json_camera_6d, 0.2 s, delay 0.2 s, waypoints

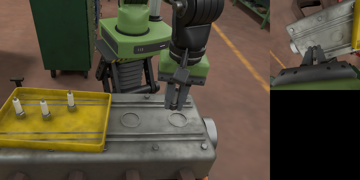R 90 29 512, -7 78 62, -99 -11 2, 18. Camera 398, 7 -77 -63
{"arm": {"position": [0.090, 0.029, 0.512], "rotation": [-0.089, 0.616, -0.782, -0.993, -0.113, 0.024], "gripper": 0.018}}

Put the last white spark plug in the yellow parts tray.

{"arm": {"position": [0.040, 0.029, 0.502], "rotation": [-0.311, 0.575, -0.756, -0.947, -0.251, 0.199], "gripper": 0.000}}
